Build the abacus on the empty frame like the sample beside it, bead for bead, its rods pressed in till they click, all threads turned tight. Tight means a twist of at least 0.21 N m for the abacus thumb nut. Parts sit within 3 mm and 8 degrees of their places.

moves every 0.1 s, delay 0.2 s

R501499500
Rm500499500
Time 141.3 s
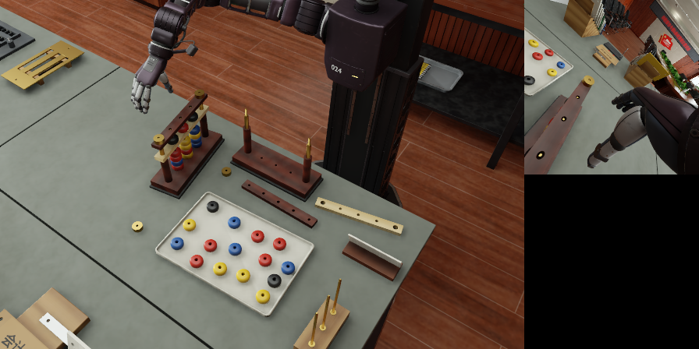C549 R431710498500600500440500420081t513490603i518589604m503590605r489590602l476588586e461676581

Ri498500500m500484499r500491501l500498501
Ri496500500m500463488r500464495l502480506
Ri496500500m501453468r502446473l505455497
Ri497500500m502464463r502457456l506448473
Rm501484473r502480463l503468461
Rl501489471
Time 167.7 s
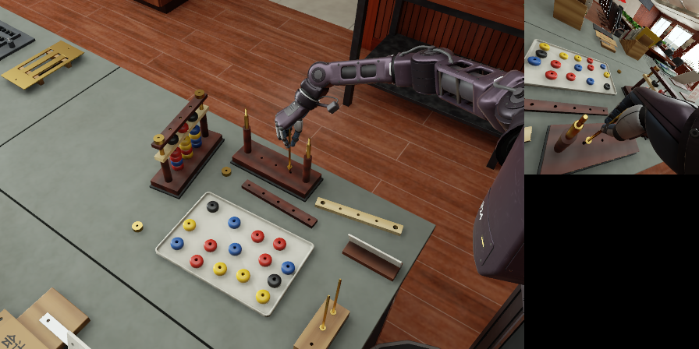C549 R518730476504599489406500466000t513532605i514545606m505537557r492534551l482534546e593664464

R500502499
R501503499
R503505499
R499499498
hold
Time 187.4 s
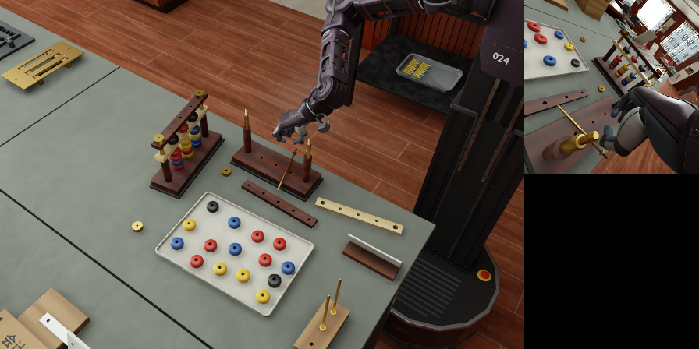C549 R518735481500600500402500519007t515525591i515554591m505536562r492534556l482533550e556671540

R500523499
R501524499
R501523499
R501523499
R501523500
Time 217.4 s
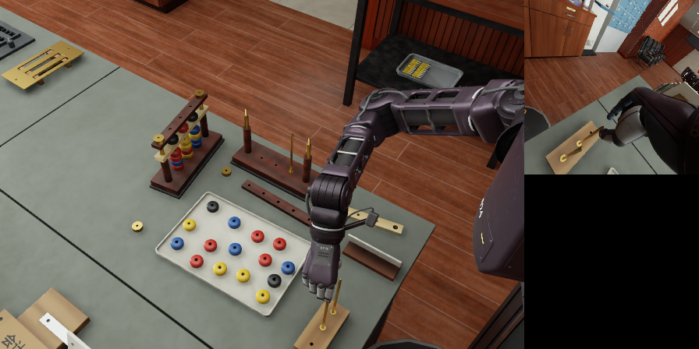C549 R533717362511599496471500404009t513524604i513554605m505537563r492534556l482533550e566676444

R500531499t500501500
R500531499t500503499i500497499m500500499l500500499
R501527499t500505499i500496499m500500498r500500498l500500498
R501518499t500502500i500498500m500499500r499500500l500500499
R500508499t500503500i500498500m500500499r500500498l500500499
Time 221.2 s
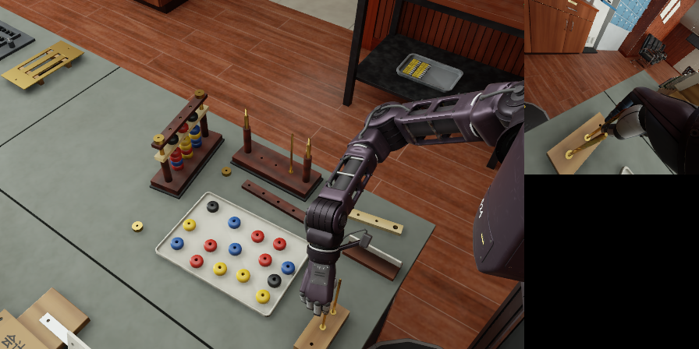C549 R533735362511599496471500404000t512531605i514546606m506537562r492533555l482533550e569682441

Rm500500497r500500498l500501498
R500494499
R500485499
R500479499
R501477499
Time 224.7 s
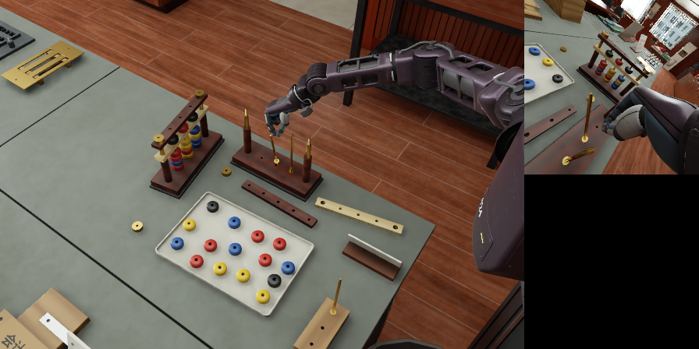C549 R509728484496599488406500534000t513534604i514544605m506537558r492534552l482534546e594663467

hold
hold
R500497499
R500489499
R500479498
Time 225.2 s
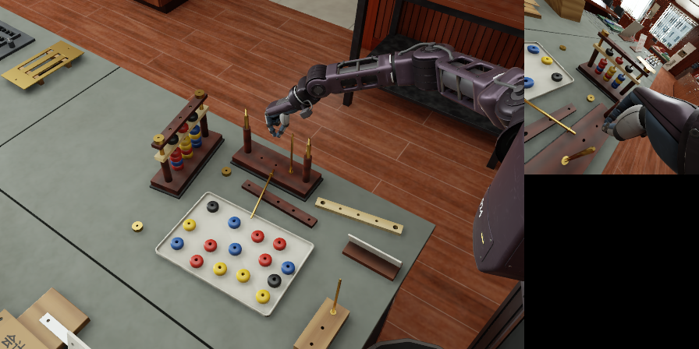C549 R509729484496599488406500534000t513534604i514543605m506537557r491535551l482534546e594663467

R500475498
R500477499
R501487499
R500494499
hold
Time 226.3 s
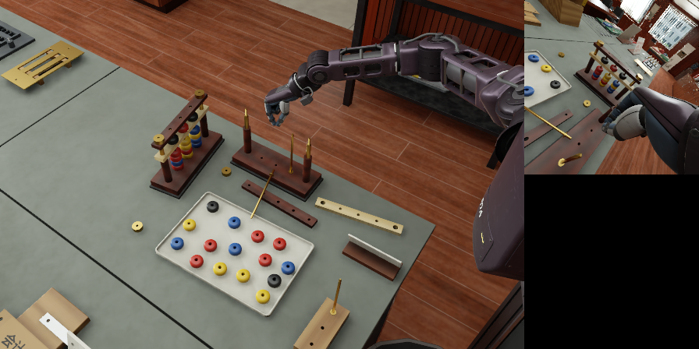C549 R509718484496599489406500534000t513533604i514546605m506537557r491535551l482534546e596658469

Rt501470497i500522498m500500502l500500501
Rt501482496i501517496m500500502l500500501
Ri501510497r500500501l500500501
Rl500500501
Rl500500501
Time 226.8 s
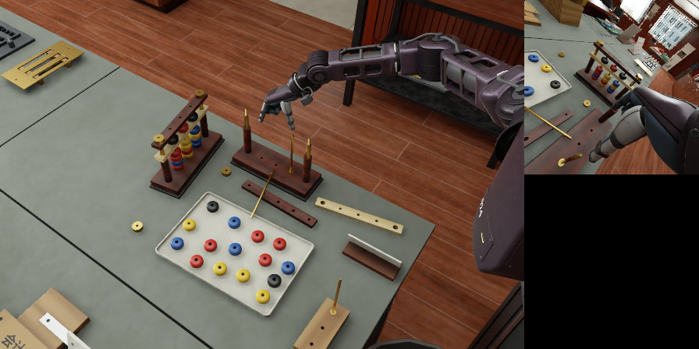C549 R509719484496599488406500534057t513492604i512585605m506537561r491534555l482534548e596658469

hold
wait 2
R501497498t500502501i499500500l501499501
R501483498t500509500i499492497
R500467499t500514495i500488491
R501454499t500514489i500488488
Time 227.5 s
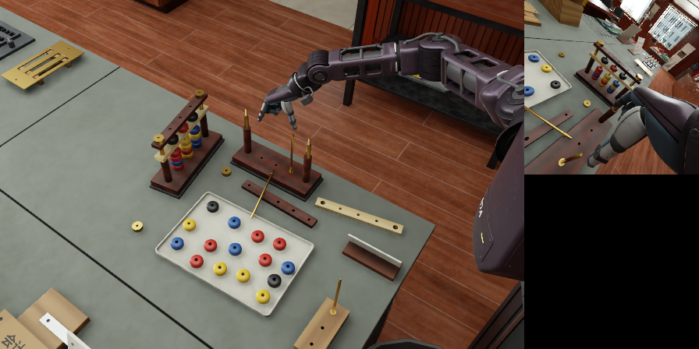C549 R509718484496599489406500534058t513491604i513586605m506537562r491534555l482533549e596658469

R501448498t500511487i501490489
R501452499t501511491i501490494
R500462499t501511496i501490498
R500478499t501510498i501489499
Rt501511499i501492500
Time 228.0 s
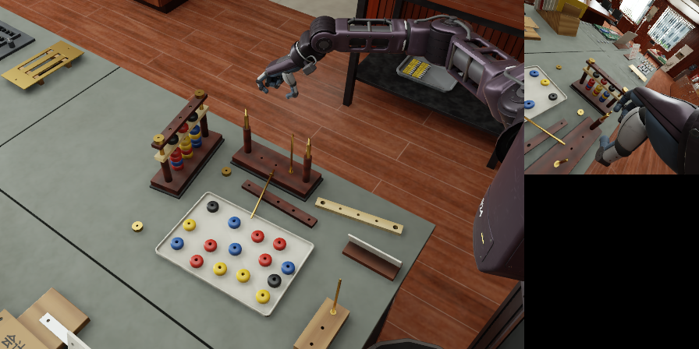C549 R509695484496599489406500534027t513512591i513565592m506537562r491534555l482533550e599650471

hold
Ri500496500
Rt500499501i500498500
R500499498t499495500i500496499m500500499r500500499l500500499
Rt500501500i500499500m500500501r501500500l500500501
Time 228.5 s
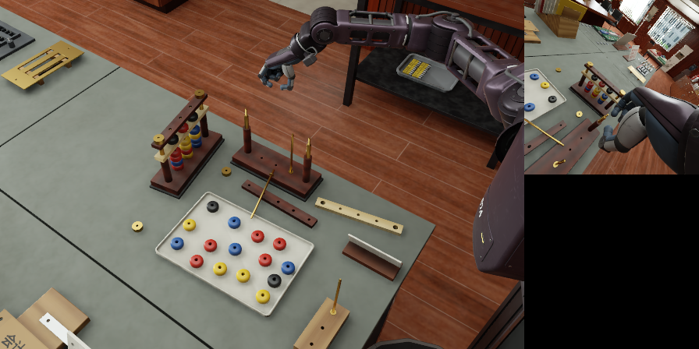C549 R509691484496599489406500534009t515524590i514555592m506537562r491534555l482533550e599649472

Rt500501499i500497499m499500500r500500499l500500499 B499499502
Rt500500499i500499500m500500501r500500501l500500501 B495496509
Rt500501499i500498499m500500499r500500499l500500499 B490493518
Rt500501500i500501500m500500501r500500501l500500501 B485489528
Rt500502500i500499500m500500499r500500499l500500499 B480485537
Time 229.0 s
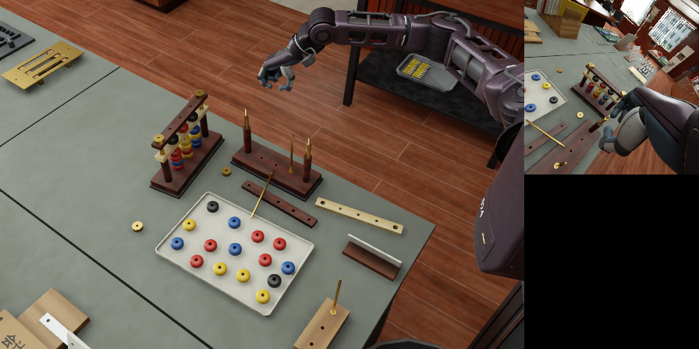C549 R507691482497599488405500531009t514523590i515552591m505537562r492534555l482533550e598649472

R502499499i499502501m500500501r500500501l500500501 B476481545
Rt500501501 B472477552
B468474560
Ri500501500 B465472566
B463469571
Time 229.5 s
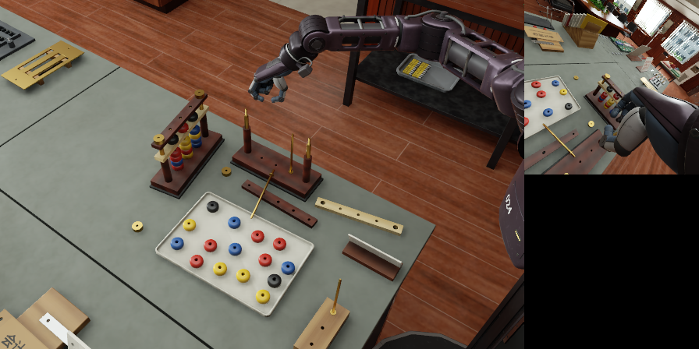C549 R503691470498599488401500516008t514525590i515554592m505537562r492534556l482533550e595649474

B461467575
B460466578
B459465580
B457464582
B458465581
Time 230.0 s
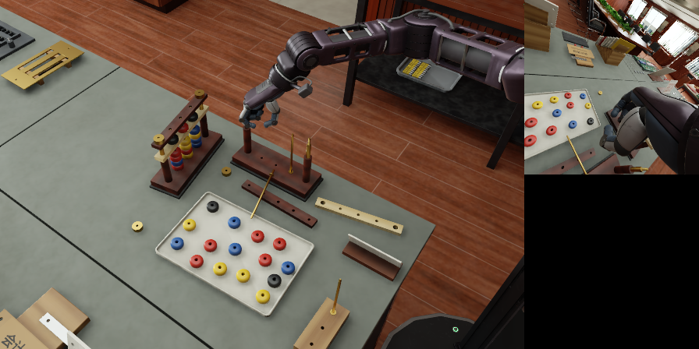C549 R499691447502599488401500488008t514525591i515554592m505537563r492534556l482533550e586649476

B459466578
B461467576
B462468573
B465471568
B467474562
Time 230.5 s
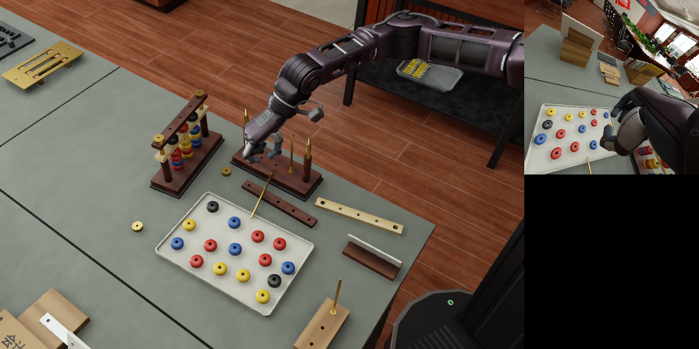C549 R502691422505599489409500459008t514525591i515554592m505537563r492534556l482533550e576649475

B471476556
B474479549
B479483540
B483487531
B488491522
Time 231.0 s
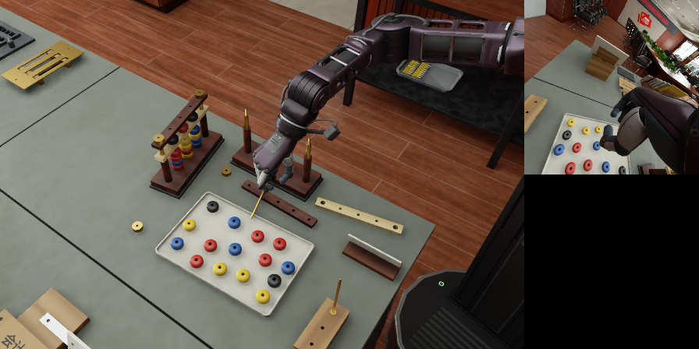C549 R508691405507599490420500441008t514525591i515554592m505537563r492534556l482533550e569649473

B493495513
hold
hold
hold
hold
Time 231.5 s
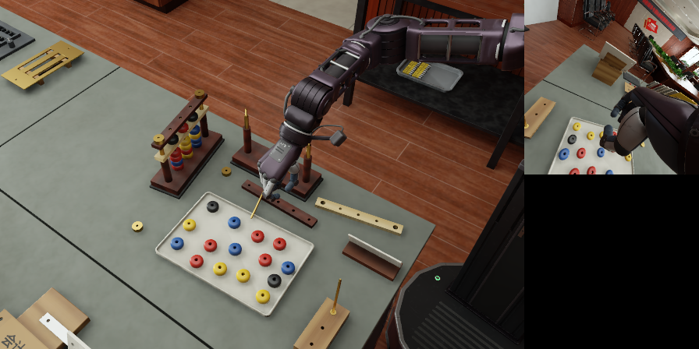C549 R510691401508599491423500436008t514525591i515554592m505537563r492534556l482533550e567649472

hold
hold
R502502500e500503500
R501509499e500510500
R501517499e500518500
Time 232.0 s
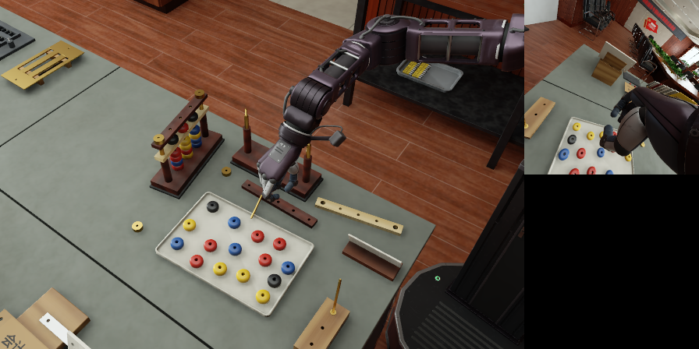C549 R510691401508599491423500436008t514525591i515554592m505537563r492534556l482533550e567649472

R501523499e500523500
R501527500e500525500
R501526500e500525500
R502525500e500524500
R502521499e500522500
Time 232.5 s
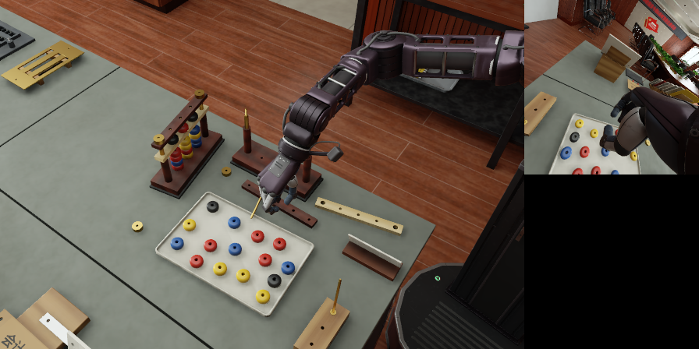C549 R510703401508599491423500436008t514525591i515554592m505537563r492534556l482533550e567658472

R501519499e500521500
R501520499e500522500
R501519500e500522501
R501512500e500517501
hold
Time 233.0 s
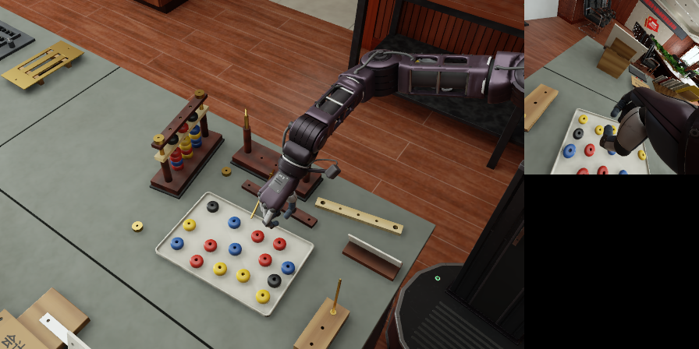C549 R510714400508599491423500436008t514525591i515554592m505537563r492534556l482533550e567670472

R502500500
hold
hold
hold
R499505514501504500500
R496509528503510501500
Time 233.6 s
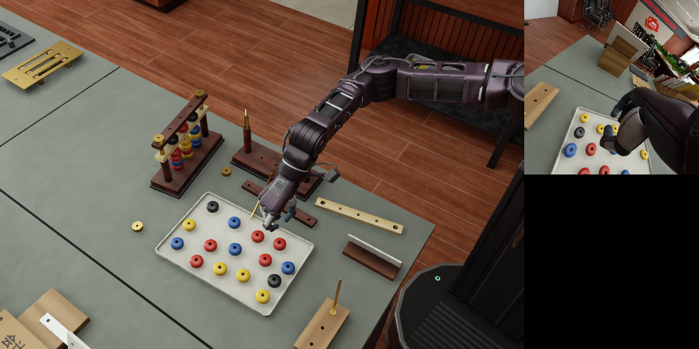C549 R510716401508599491423500436008t514525591i515554592m505537563r492534556l482533550e567674472

R494513541504517501500
R493516546505522501500
R493518549506525501500
R493519548507526501500
R493520547507525501500
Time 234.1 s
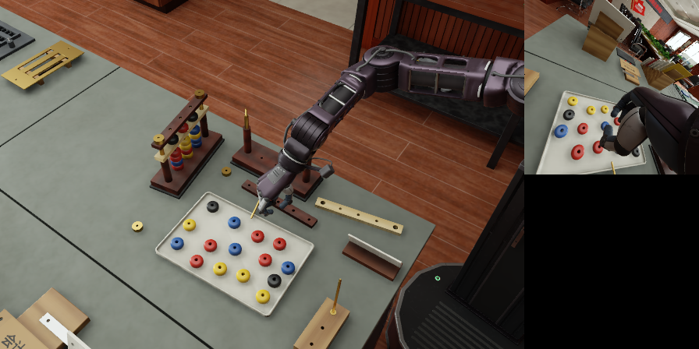C549 R508722416505600494411502455008t514525591i515554592m505537563r492534556l482533550e570672480

R492521547507525501500
R492523546507525502500
R493525544506525502500
R493528542506525501500
R494530539506524501500
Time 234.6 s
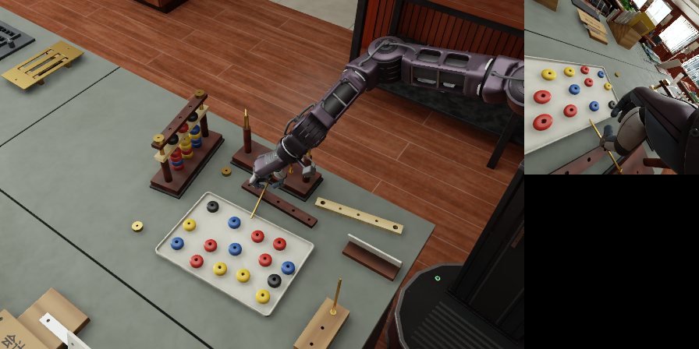C549 R503733442503600504400503500008t514525591i515554592m505537563r492534556l482533550e574672485

R496530528506519501500
R498526517504512501500
R499516507
hold
hold
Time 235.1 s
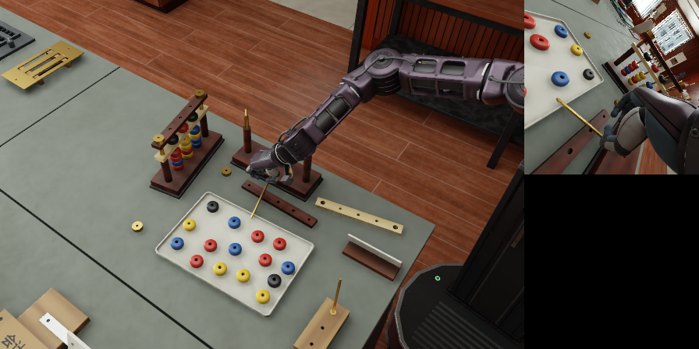C549 R500748459505599512407500536008t514525591i515554592m505537563r492534556l482533550e573678482

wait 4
R501499499
hold
hold
hold
Re502506500
Re503511500
R501500499e504513500
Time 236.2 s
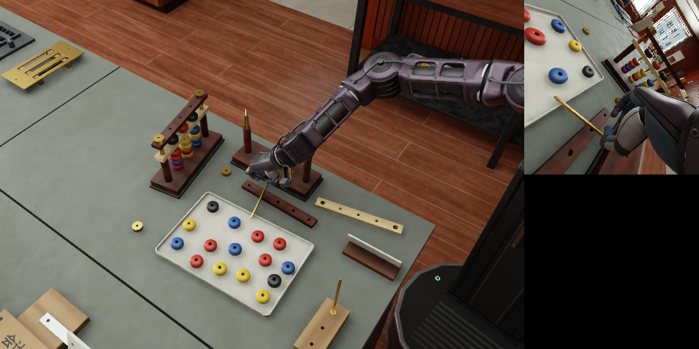C549 R500750460505599512407500537008t514525591i515554592m505537563r492534556l482533550e573680481

Re505514500
Re505516499
Re506517499
Re506518498
Re507519497
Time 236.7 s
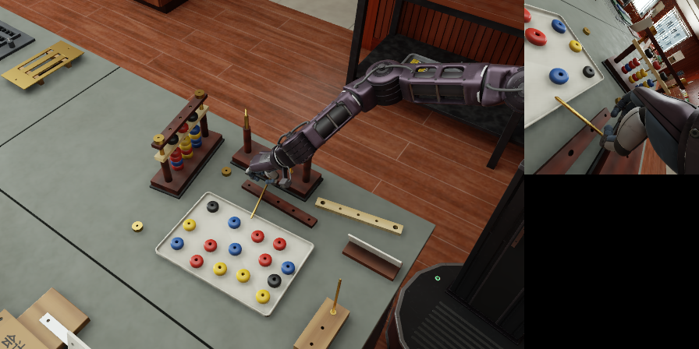C549 R500750460505599512407500537008t514525591i515554592m505537563r492534556l482533550e575685481

Re507520495
Re507520493
hold
R501499500
hold
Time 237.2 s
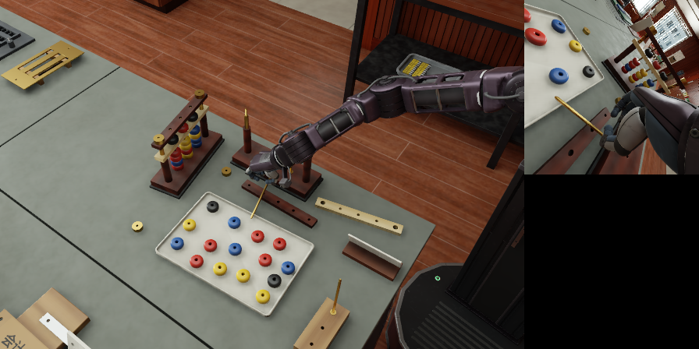C549 R500750460505599512407500537008t514525591i515554592m505537563r492534556l482533550e579695479

hold
R501508499
R501517499
R501521498
R501519498
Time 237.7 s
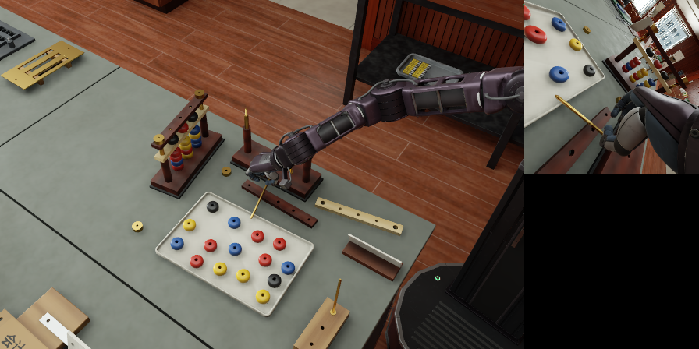C549 R500752460505599512407500537008t514525591i515554592m505537563r492534556l482533550e579697479

R501515499
R502512500
R501506500
hold
R501500499
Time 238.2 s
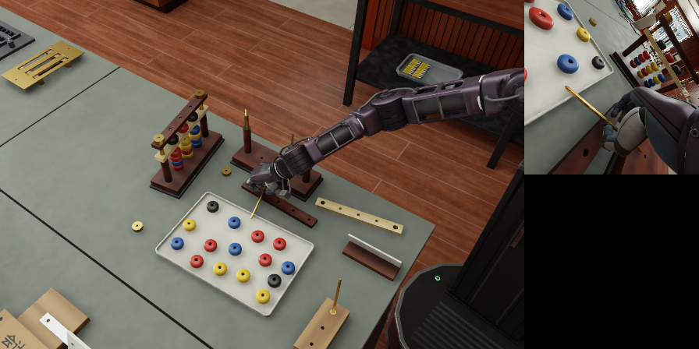C549 R500761460505599512407500537008t514525591i515554592m505537563r492534556l482533550e580701475

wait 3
R502500499t500505500i500495500
hold
R501500500i500495500
Ri501495500
Rt500502500i501495500
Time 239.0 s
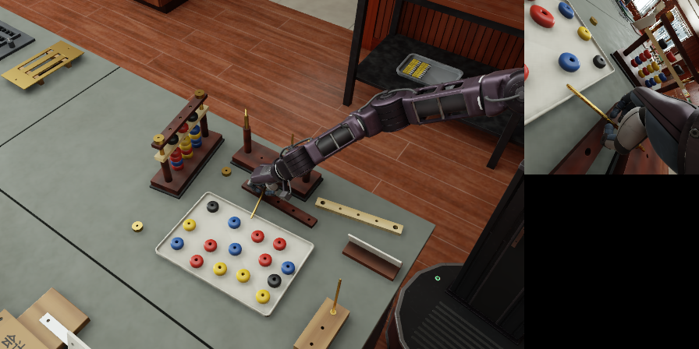C549 R501761459505599512407500537003t514528591i515551592m505537563r492534556l482533550e580701475

Ri501495500
Rt500503500
Rt500501498i500498498m500500499r500500499l501500499
Rm500500497r500500498l501500498
Rt501503498i501496498r500500497
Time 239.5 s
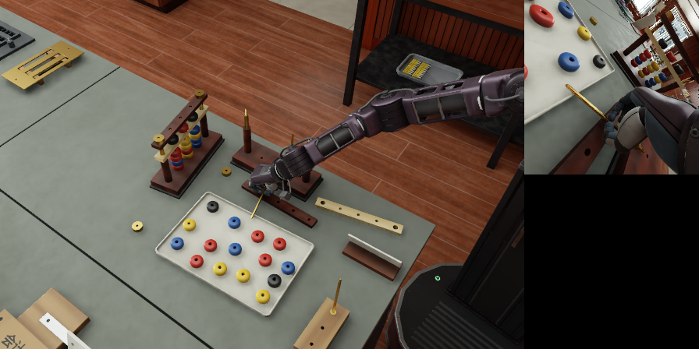C549 R500761460505599512407500537000t514531591i516546593m505537563r492534556l482533550e580701475

Rm500500497l500500498
Ri500497499m500500498r500500498l500500498
Rm500500498r500501498
Rl500501499
R501495499l500501499
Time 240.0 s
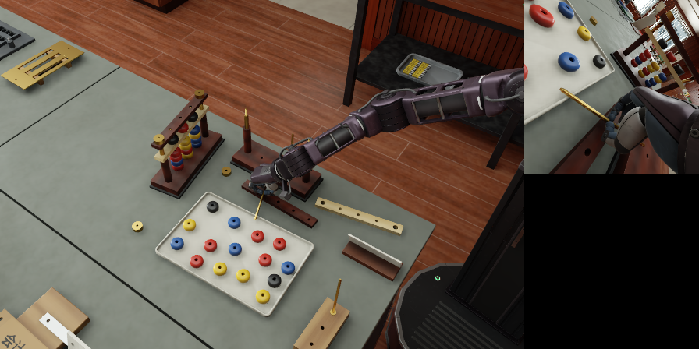C549 R500761460505599512407500537000t515531590i516545592m505537559r492534553l482533548e580701475

R501489499
R501484500
R501482500
R501479500
R501479500
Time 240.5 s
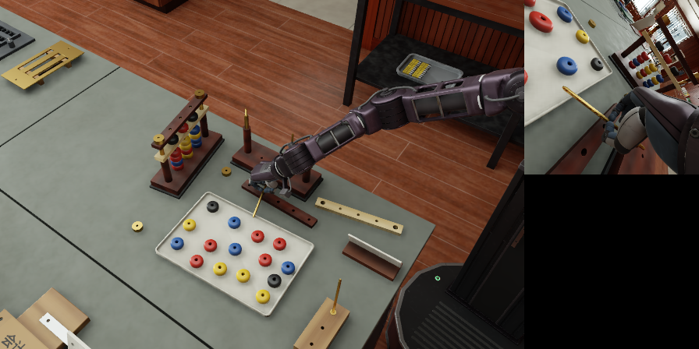C549 R500758459505599512407500537000t515531590i516544592m506537558r492535551l482534546e580700476

R501485500
R501494499
hold
hold
R501488501497502503500
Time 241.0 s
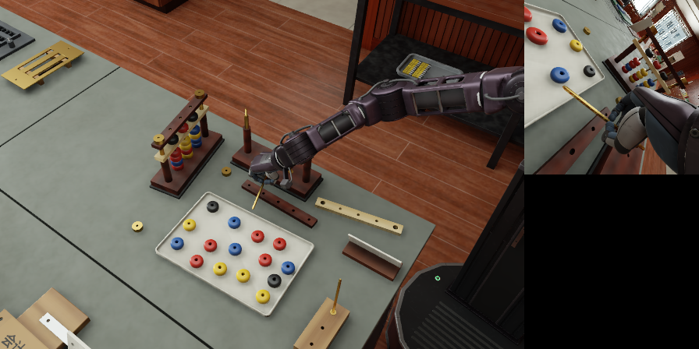C549 R500750459505599512407500537000t515531590i516545592m506537558r492535551l482534546e580697479

R502477502493504506500
R503473504490505509500
R502475505488506511500
R502475505487506512500
R502476505487506513500
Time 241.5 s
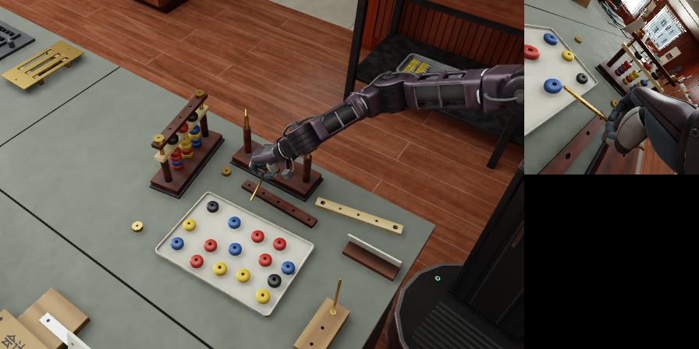C549 R501743460497600504409496541000t515531590i516545592m506537558r492535551l482534546e581693485

R502477506487506513500
R502478508487506512500
R501478509486506512500
R501479511486507513500
R501480512487507513500
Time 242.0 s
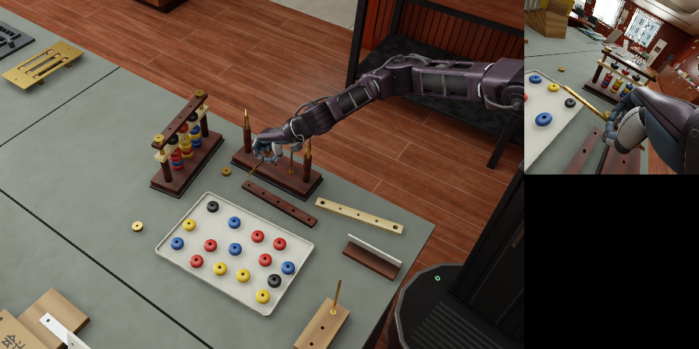C549 R500730463472594480417487554000t515531590i516545592m506537558r492535551l482534546e591692497

R501482513487506512500
R501484514488506511500
R500486515489506511500
R500488515489505511500e515514500
R500491515490505510500e514513500
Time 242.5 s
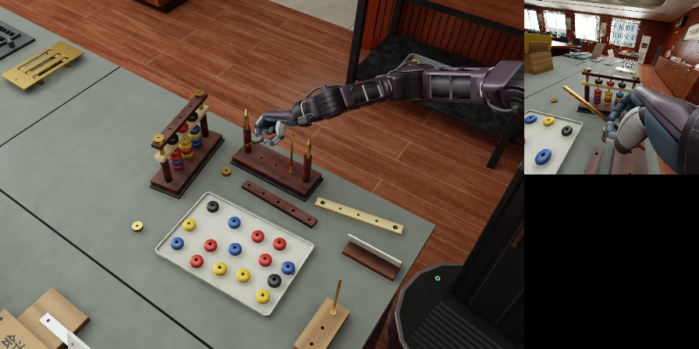C549 R500720469452580465426484566000t515531590i516545592m506537558r492535551l482534546e600699499

R500494515491505509500e512513497
R499496515491505509500e511513495
R499499514491504509500
R500502513491504508500
R500505513492504508500
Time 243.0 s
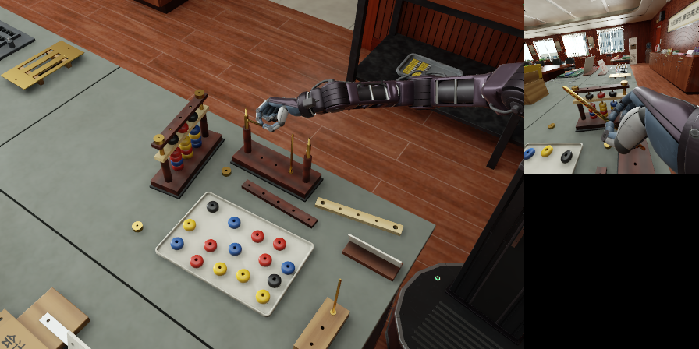C549 R499715478435563457435485575000t515531590i516545592m506537558r492535551l482534546e607706498

R500507513492504508500
R499509512491504508500
R499511511491505509500
R500515509490505510500
R501518508489505510500
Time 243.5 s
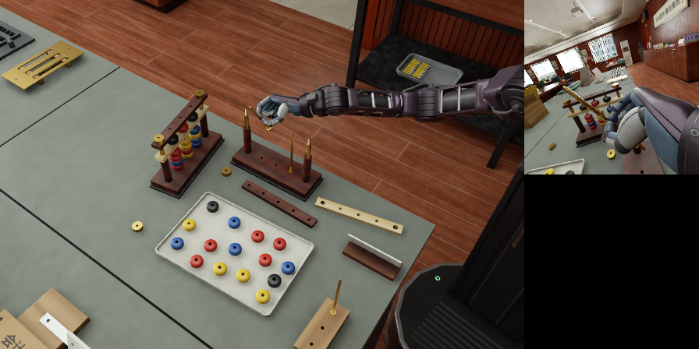C549 R498718485424545453443488581000t515531590i516545592m506537558r492535551l482534546e611714493

R500520507489506511500
R500522505488506511500
R501524503487506512500
R501524503488506512500
R501526501490505510500
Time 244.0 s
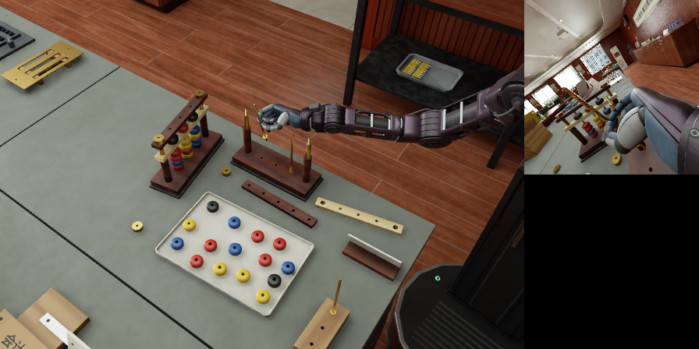C549 R498727490413520455453495588000t515531590i516545592m506537558r492535551l482534546e613724480

R500524500492504507500
R500515499
R501505499
R501499500500501500500
R501499500
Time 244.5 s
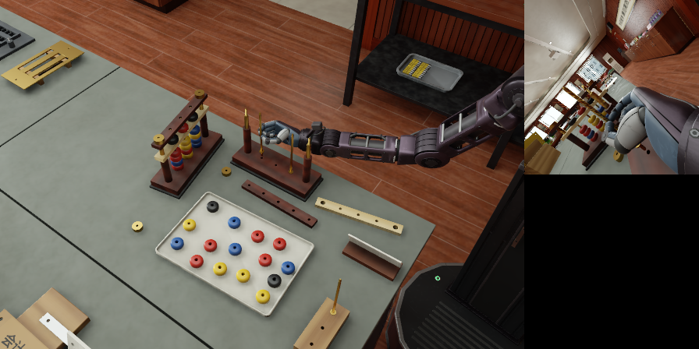C549 R497738491408500460460503592000t515531590i516545592m506537558r492535551l482534546e610728468

hold
hold
R500499499
R500500498
R500501498
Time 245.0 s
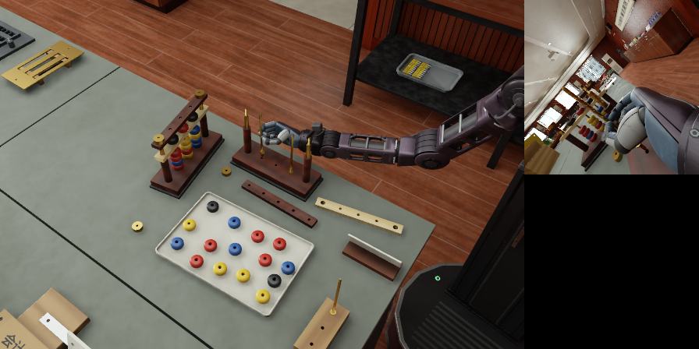C549 R498739491408500461461503592000t515531590i516545592m506537558r492535551l482534546e610728468

R500503498
R500503499t500503499i501497498
R500502499
R500501499
R501502499
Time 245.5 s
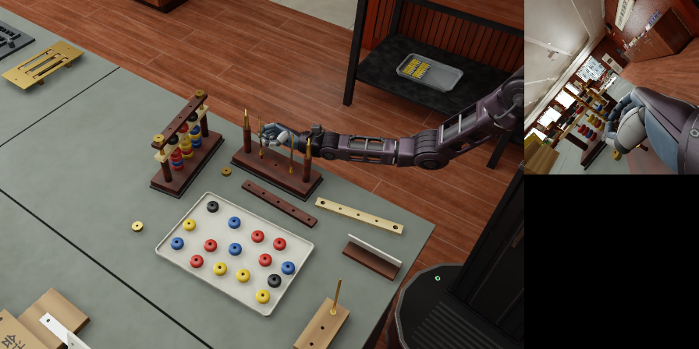C549 R497740490408500461461503592000t515531590i516544592m506537558r492535551l482534546e609728467

R501503500
R501505500
R500499499
hold
hold
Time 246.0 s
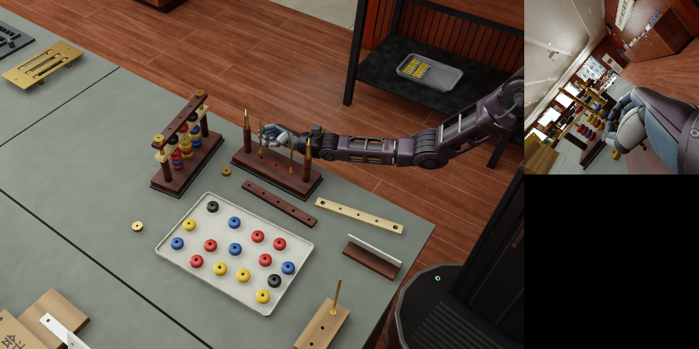C549 R497741491408499461461503592000t515531590i516545592m506537558r492535551l482534546e608728467

hold
hold
hold
R500497499
R500496499
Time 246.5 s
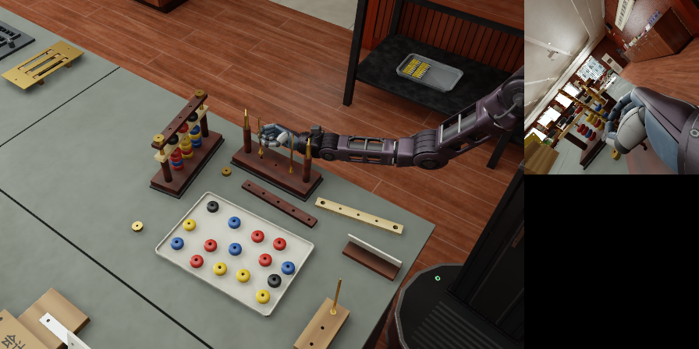C549 R497740490408500461461503592000t515531590i516545592m506537558r492535551l482534546e609728467

hold
hold
hold
R502499498
R502500497
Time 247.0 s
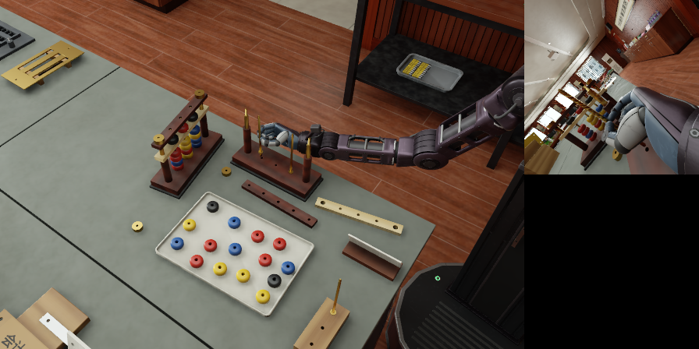C549 R497740490408500461461503592000t515531590i516545592m506537558r492535551l482534546e609728467

R502500497
R502500498
hold
R501500499
hold
